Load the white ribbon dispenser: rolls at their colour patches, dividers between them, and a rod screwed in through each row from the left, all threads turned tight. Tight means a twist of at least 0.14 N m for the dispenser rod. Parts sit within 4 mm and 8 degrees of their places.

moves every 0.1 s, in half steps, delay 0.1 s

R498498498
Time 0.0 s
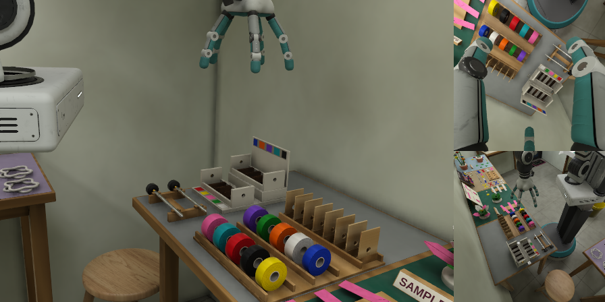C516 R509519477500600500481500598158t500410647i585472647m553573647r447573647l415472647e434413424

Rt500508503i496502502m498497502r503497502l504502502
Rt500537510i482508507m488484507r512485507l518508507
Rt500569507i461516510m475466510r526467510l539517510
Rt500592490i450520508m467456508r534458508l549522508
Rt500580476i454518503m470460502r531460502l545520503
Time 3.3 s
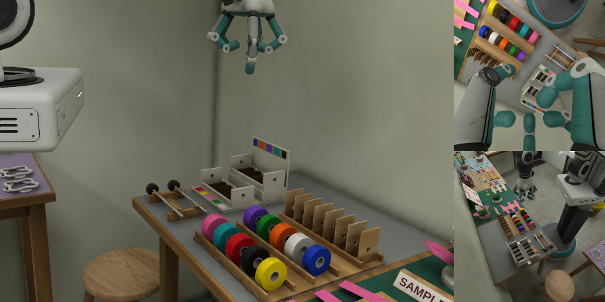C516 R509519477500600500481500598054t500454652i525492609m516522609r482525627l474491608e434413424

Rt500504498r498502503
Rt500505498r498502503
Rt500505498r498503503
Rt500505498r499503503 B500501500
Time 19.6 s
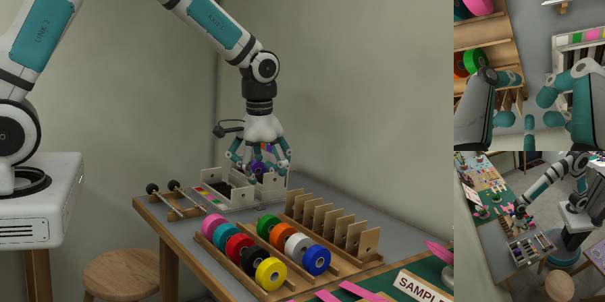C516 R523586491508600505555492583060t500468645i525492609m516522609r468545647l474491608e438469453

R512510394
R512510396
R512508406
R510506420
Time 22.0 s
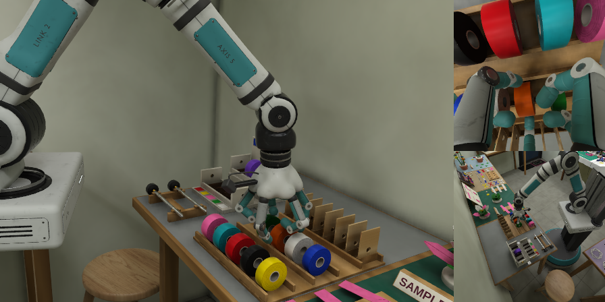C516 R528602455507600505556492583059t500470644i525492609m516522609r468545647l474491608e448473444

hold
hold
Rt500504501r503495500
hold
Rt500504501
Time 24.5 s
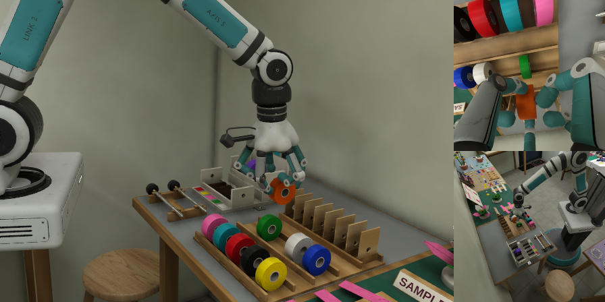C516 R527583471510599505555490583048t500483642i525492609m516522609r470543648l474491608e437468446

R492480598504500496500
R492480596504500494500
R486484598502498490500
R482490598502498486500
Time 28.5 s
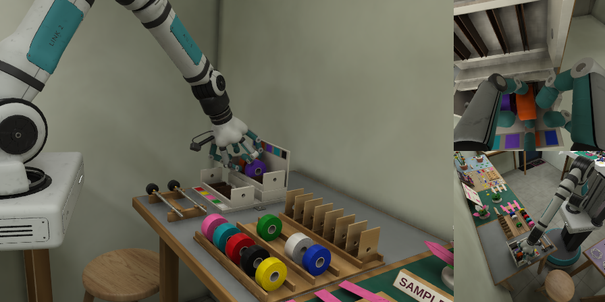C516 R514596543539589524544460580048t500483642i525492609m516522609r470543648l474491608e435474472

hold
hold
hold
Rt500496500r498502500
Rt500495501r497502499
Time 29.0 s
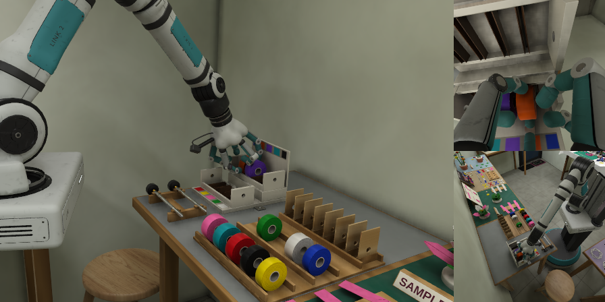C516 R514597543539589524544460580048t500483642i525492609m516522609r470543648l474491608e436474472

Rr497501499
Rt500495500r498502499
Rt500495500r498502499
Rt500495500r499503499
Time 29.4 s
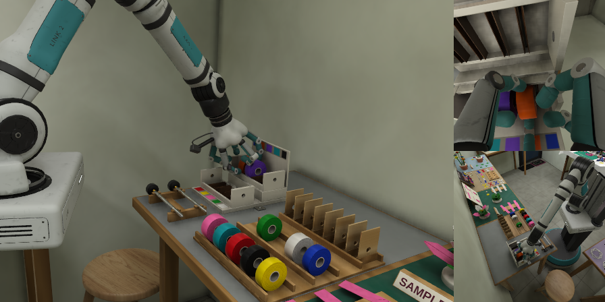C516 R514597543539589524544460580053t500478643i525492609m516522609r468543647l474491608e436474472

R500498498t500495500
Rt500494501r499504500
R500498498t500495502
Rr500503501
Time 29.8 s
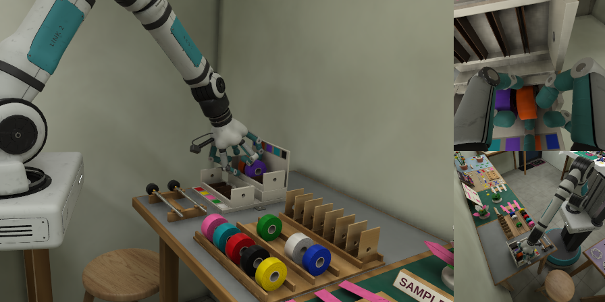C516 R514597543539589524544459580057t500471643i525492609m516522609r469544646l474491608e436474472

Rt500498502r500502501
Rr500501501
R498496498r499501501
R496488498
R496476494500500502500r498501500
R496462484498500504500
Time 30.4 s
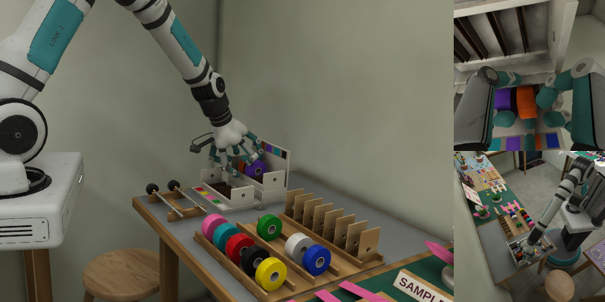C516 R514596543539589524544459580060t500467645i525492609m516522609r469545648l474491608e435474472

R499454466496502508500r499500499
R509460436492502516500r500499499
R518474410485502526500
R522480400483504530500t500501499
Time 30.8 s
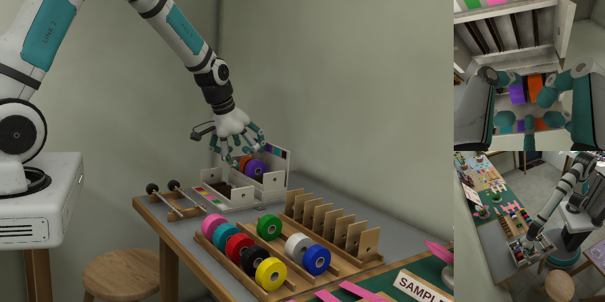C516 R514588535534592520547465581061t500467645i525492609m516522609r467545647l474491608e433470466

R520482398483504530500
R514486396485502526500
R504490394488502520500
R486496396492502514500
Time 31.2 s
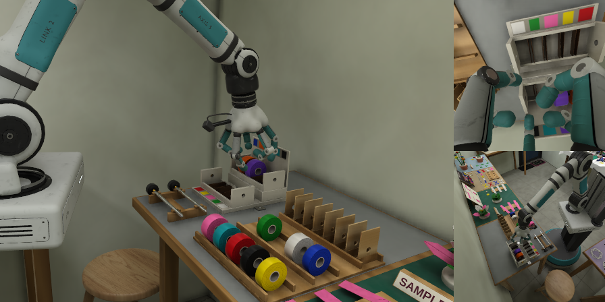C516 R518585514514599509554485583060t500468645i525492609m516522609r468544647l474491608e436470460

R472502397
R464508397
R462508399
R462508401
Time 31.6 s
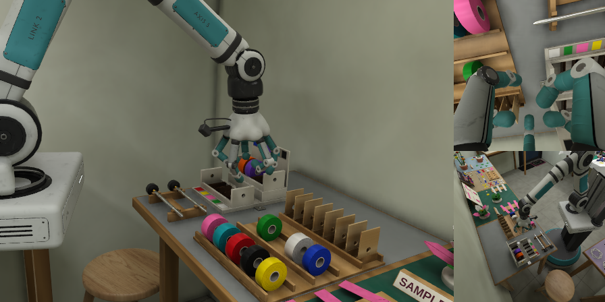C516 R514585491508600505555491583060t500468644i525492609m516522609r468544647l474491608e432466452

R460510401
R460510401
R462508403
R466506411
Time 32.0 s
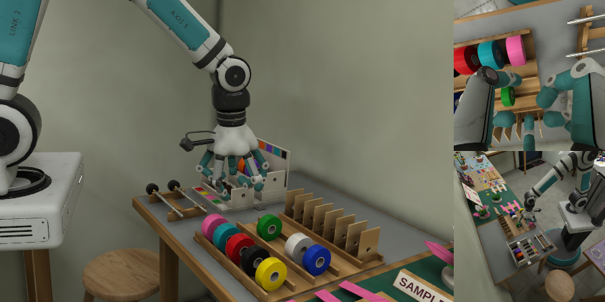C516 R506587470508600505555491583060t500468644i525492609m516522609r468544647l474491608e423463444

R470506425498500502500
R479504448
R489502468
R494500486
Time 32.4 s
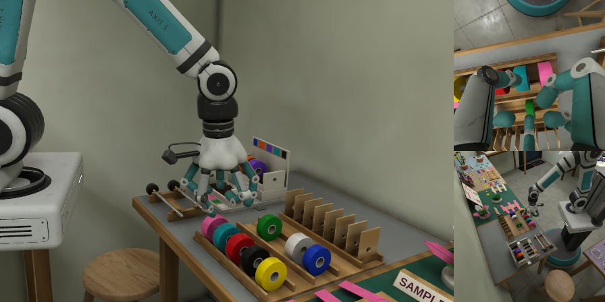C516 R500589454507600505555492583060t500468644i525492609m516522609r468544647l474491608e418462440

hold
hold
hold
R498500498
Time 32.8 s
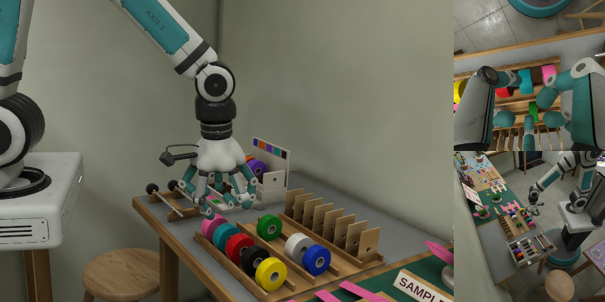C516 R499589453507600505555492583060t500468644i525492609m516522609r468544647l474491608e417462440

R498504498t500501499
R500510498
R500522498
R498536498
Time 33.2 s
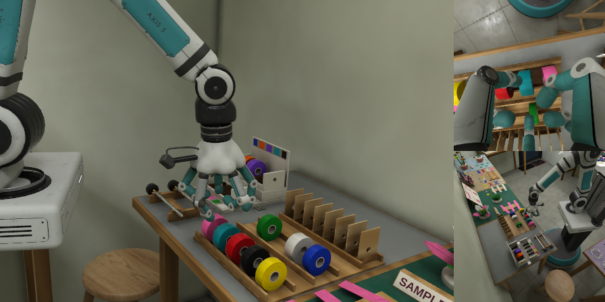C516 R500591453507600504555492583059t500469644i525492609m516522609r468544647l474491608e418462440

R498542500500502498500
R498544500
R498538498
R498528498
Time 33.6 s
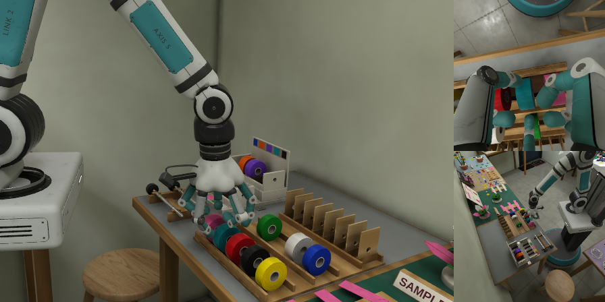C516 R499599453508600504556492583059t500470643i525492609m516522609r468544647l474491608e424463441

R498514498
R498504500500500500500
hold
hold
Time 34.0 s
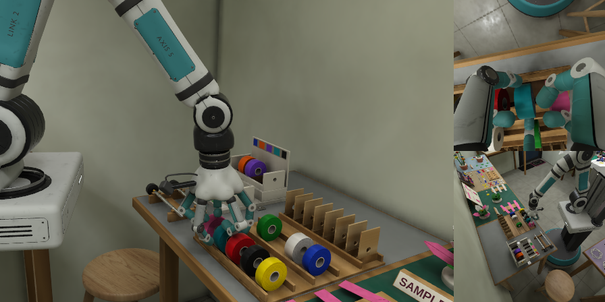C516 R499603453508600504556492583059t500470643i525492609m516522609r468544647l474491608e428464441

hold
Rt500503502r503496500
hold
Rt500503502r503496500
Rt500506500r503496500
Rt500507499r503496500
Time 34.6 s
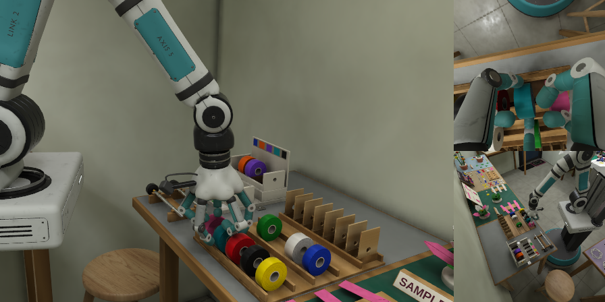C516 R499603453508600504556492583055t500472645i525492609m516522609r470541647l474491608e428464441

Rt500508498r503496500
Rt500507498r503496500
Rt500510496
Rt500510496
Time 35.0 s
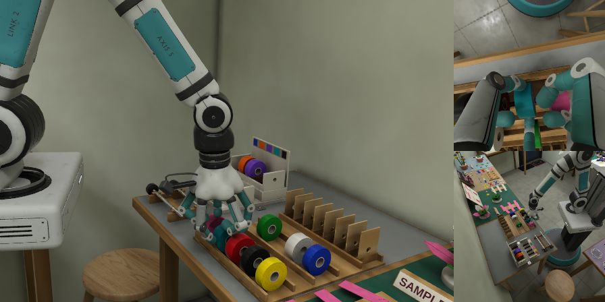C516 R499603453508600504556492583049t500479645i525492609m516522609r471540647l474491608e428464441

Rt500507497
Rt500502499
Rt500497500
Rt500495501
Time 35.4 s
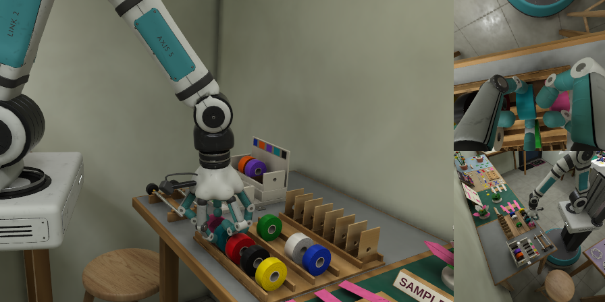C516 R499603453508600504556492583048t500483644i525492609m516522609r470542648l474491608e428464441

R498490498
R498476496t500503498
R498454496t500507497
R500436500t500510496
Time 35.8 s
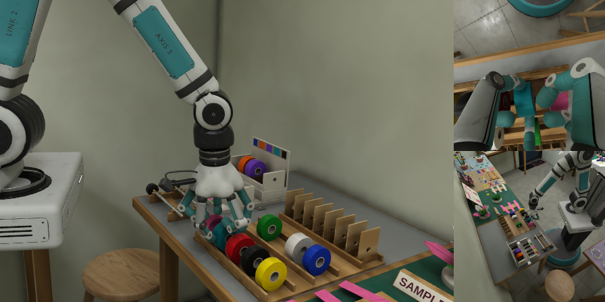C516 R499601453508600504556492583049t500477645i525492609m516522609r472539648l474491608e426464441

R506426514t500510496
R511426532500500498500t500508497
R523446559502500498500t500504498
R530468581504500498500
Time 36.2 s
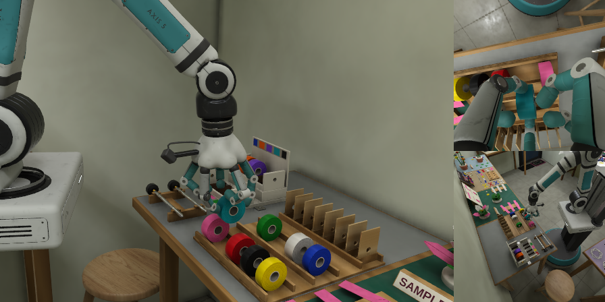C516 R501586456509600504556492583048t500483643i525492609m516522609r470542648l474491608e416462440

R536478593504500496500
R536480593
R534480593502498494500
R534482593504498492500
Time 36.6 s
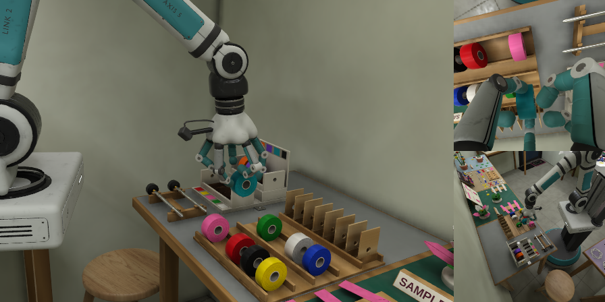C516 R508581475511599506556489582048t500483643i525492609m516522609r470542648l474491608e420462444

R530486593504498488500
R528492593502498482500
R524498595501498476500
R522504597501496472500
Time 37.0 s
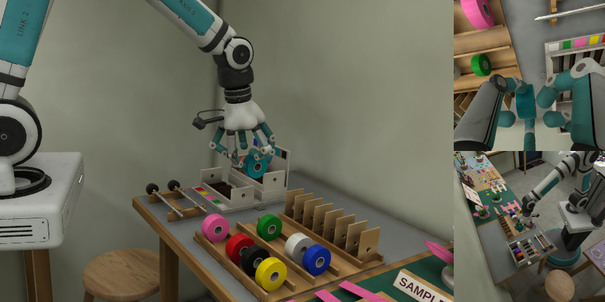C516 R514578494517598507554485583048t500482644i525492609m516522609r470542648l474491608e425464450

R520506596501494470500
R518504594501496470500
R516506582501496474500
R513510566500496480500
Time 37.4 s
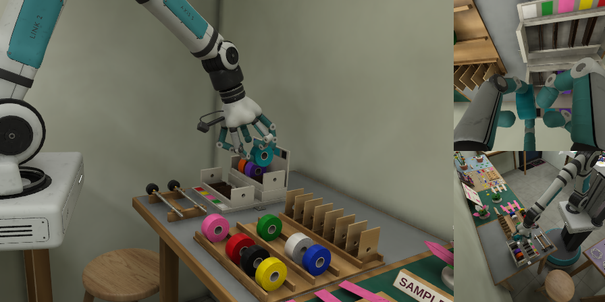C516 R520579518539592507546474585048t500482644i525492609m516522609r470542648l474491608e428467459

R507512542500498488500
R504510522
R502506506
R500500500502500498500
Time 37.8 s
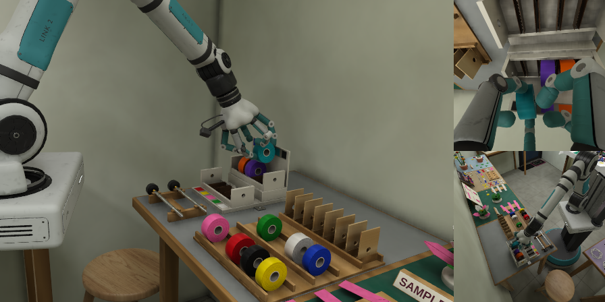C516 R522582529547588508542469585048t500482644i525492609m516522609r470542648l474491608e431470465

hold
hold
R498520496498500498500
R498542498496500498500
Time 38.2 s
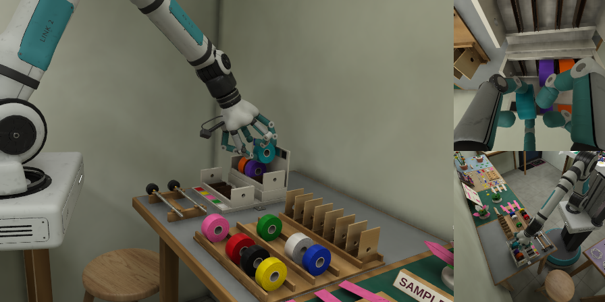C516 R522582529548587509542468585048t500482644i525492609m516522609r470542648l474491608e431470465

R498548498
R498538500
R498524498
R498510500
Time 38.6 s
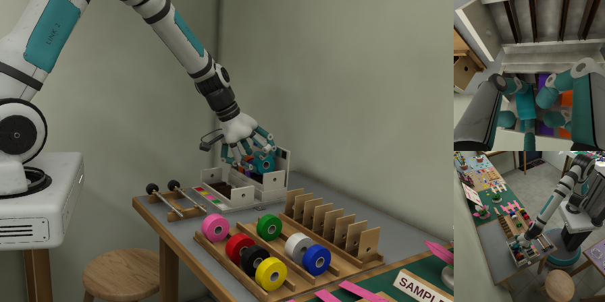C516 R522591529549587507542470586048t500482644i525492609m516522609r470542648l474491608e435472469

R496502502
R494498504
R498498498512498506500
R502498492524496515500
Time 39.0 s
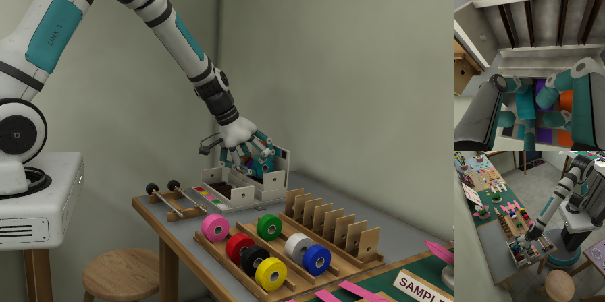C516 R522593530549587507542470586048t500482644i525492609m516522609r470542648l474491608e435473470

R504502486524496515500
R504506490520498510500
R502510494512500506500
R500512494506502502500
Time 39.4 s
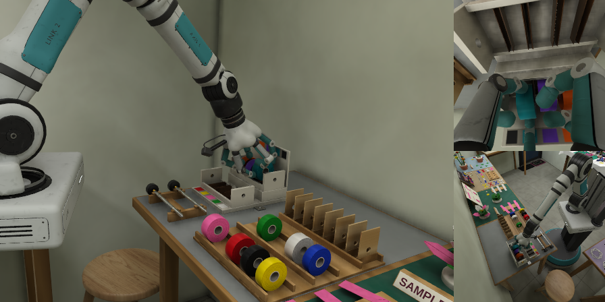C516 R522594529540589522543461581048t500482644i525492609m516522609r470542648l474491608e437472466

R498508496
hold
hold
Rt500496499r499502500
Rt500495501r497503499
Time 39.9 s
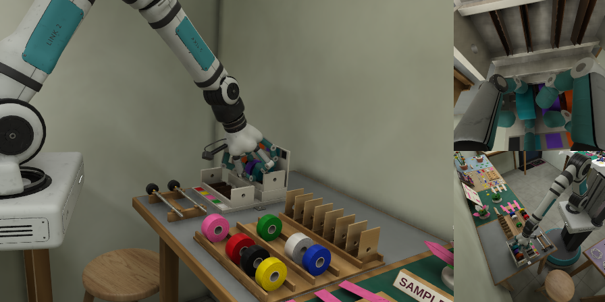C516 R522596528539589524545459580048t500482644i525492609m516522609r470542648l474491608e438473466

Rt500495500r498502499
R500498498t500495500r498502499
Rt500495500
Rt500495500r498502499
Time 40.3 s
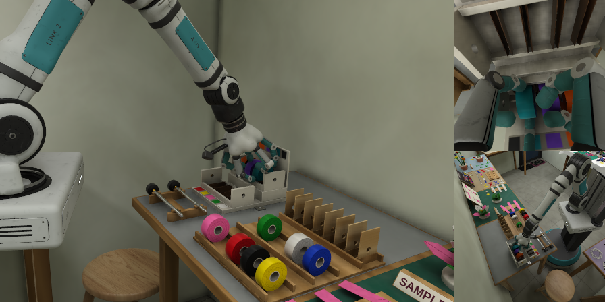C516 R522596528539589523544459580053t500477643i525492609m516522609r469544647l474491608e438473466

Rt500495500r497503500
Rt500492502r496503500
hold
hold
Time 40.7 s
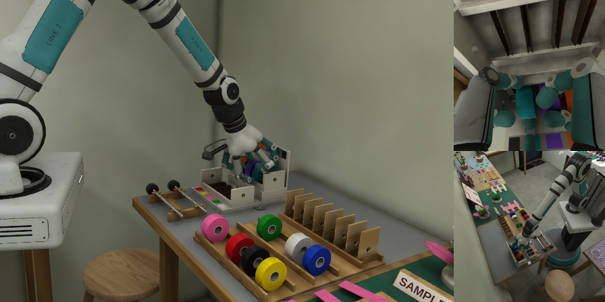C516 R522596528539589524544459580058t500471643i525492609m516522609r469544647l474491608e438473466

R498488498t500498501r497503501
R496476494498500502500
R492460484496500506500r498503502
R493450474494502510500r501501501
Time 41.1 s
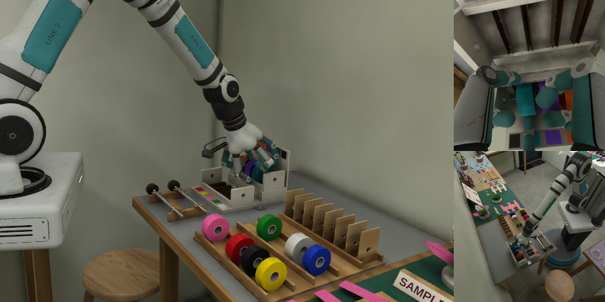C516 R522594528539589523545460580062t500466645i525492609m516522609r466545648l474491608e437472465

R493458458490502520500r502499500
R495472444485502528500t500501500r502498498
R496480432483502532500t500502500
R496482424483502532500t500502499
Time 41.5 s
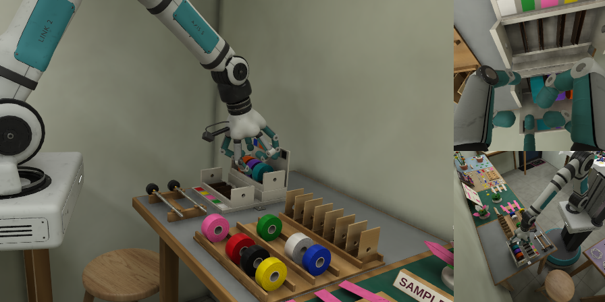C516 R521586519527595515550472582062t500466646i525492609m516522609r467545648l474491608e435470461

R492486410487502526500
R490494400490502518500
R486500394t500501500
R486504394
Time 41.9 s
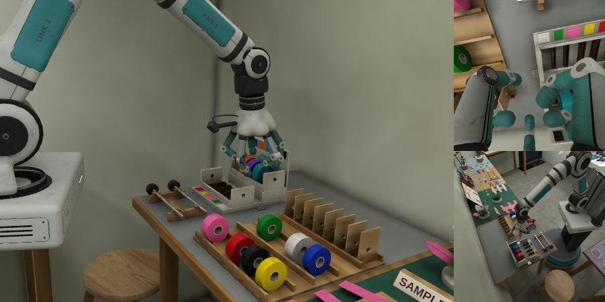C516 R519584500509599506555491583060t500468645i525492609m516522609r468545647l474491608e436469456

R486506394
R486508394
R486508396
R486506396
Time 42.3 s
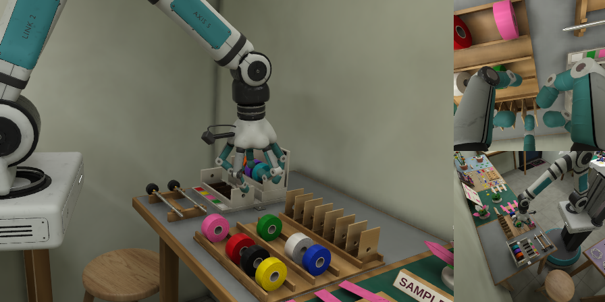C516 R517586478508600505555491583060t500469645i525492609m516522609r468545647l474491608e432466448

R486506394
R486506394
R486506396
R486506398
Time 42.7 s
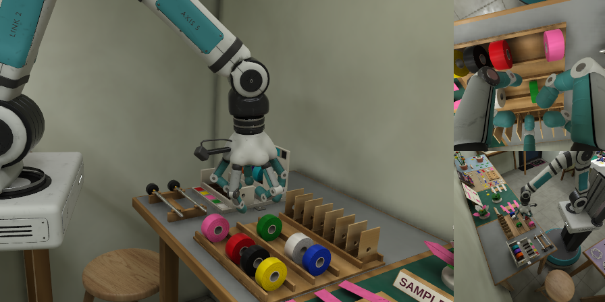C516 R515587455508600505555491583060t500469645i525492609m516522609r468545647l474491608e428464441

R488506408
R490504422
R493502446
R495500468
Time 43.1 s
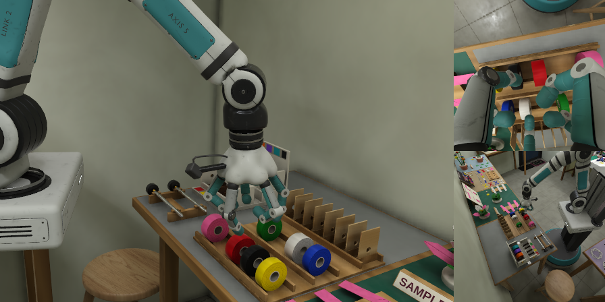C516 R513589435508600505555491583060t500469645i525492609m516522609r468545647l474491608e427464437

R496500486
hold
hold
hold
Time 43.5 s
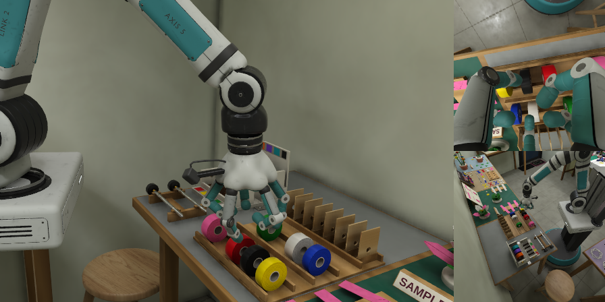C516 R512589431508600505555492583060t500469645i525492609m516522609r468545647l474491608e427464436

hold
hold
hold
R498500500
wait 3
R500506498t500501499
R500516498
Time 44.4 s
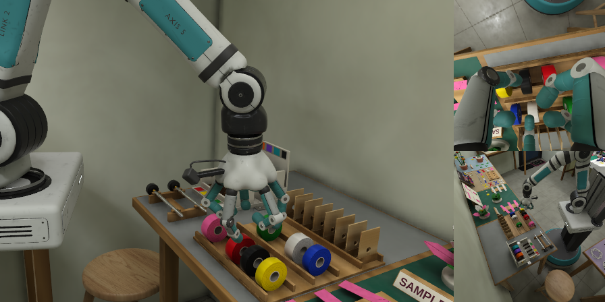C516 R512589431508600504555492583060t500469645i525492609m516522609r468545647l474491608e427464436

R498530498
R498538500500500502500
R498544500
R498542500500502500500
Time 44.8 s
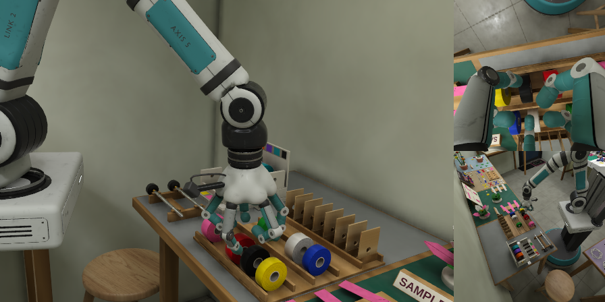C516 R512597431507600504555493583059t500470644i525492609m516522609r468545647l474491608e432465436

R498532498
R498520498
R498510498
hold
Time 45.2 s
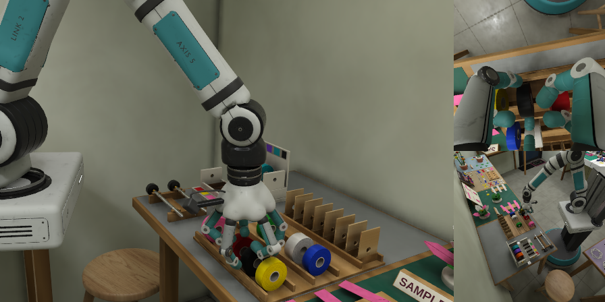C516 R512603431507600504556493583059t500470644i525492609m516522609r468545647l474491608e437467435

hold
Rt500504502r503495500
Rr503496500
Rt500504501
Rt500507499r503496500
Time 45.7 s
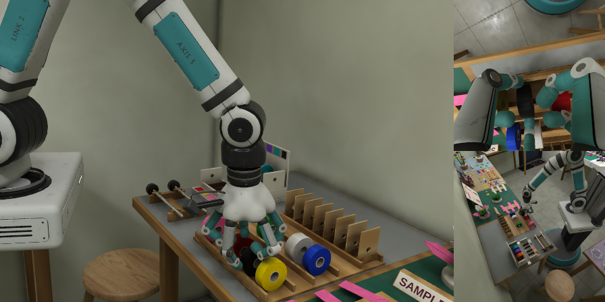C516 R512603431507600504556492583055t500472645i525492609m516522609r469542647l474491608e437468435

Rt500508498
Rr502497500
Rt500508497r502497500
Rt500509496
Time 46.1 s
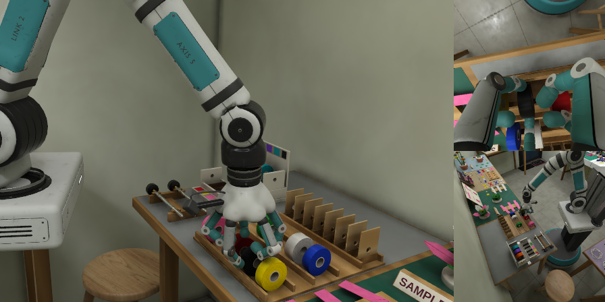C516 R512603431507600504556492583049t500479645i525492609m516522609r471541647l474491608e437468435

hold
Rt500504498r503495500
Rt500500499
Rt500496500
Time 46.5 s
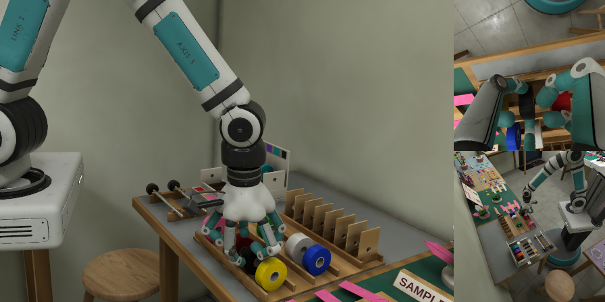C516 R512603431507600504556492583048t500483643i525492609m516522609r470543648l474491608e437468435

R498498500
R498488500
R498474498t500506497
R498452498t500510496
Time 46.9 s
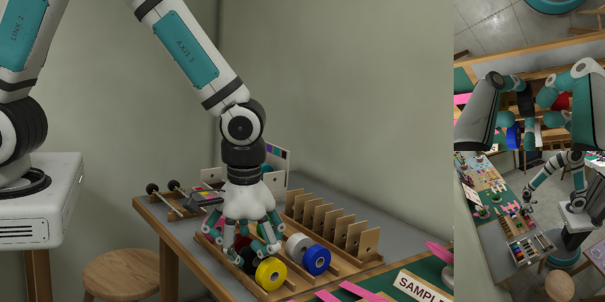C516 R512603431507600504556492583050t500478644i525492609m516522609r472540648l474491608e437467435

R496434500
R498426518t500508496
R501432544502500500500t500505497
R502452572502500498500t500502499
